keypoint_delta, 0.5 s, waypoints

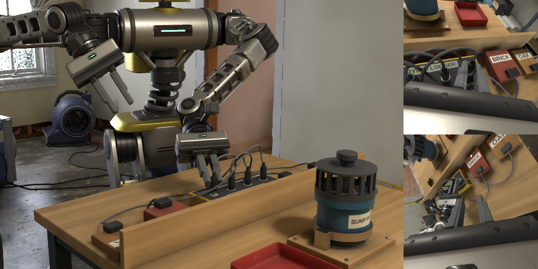R -165 189 1044, 54 81 -22, -83 47 -32, 26. L 22 346 1022, 23 50 -83, -96 -1 -27, 13. Base. Camera 418, 0 24 97, 100 0 0

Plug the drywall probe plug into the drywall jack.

R500501499500500501500499501 L500516501512505507486505500
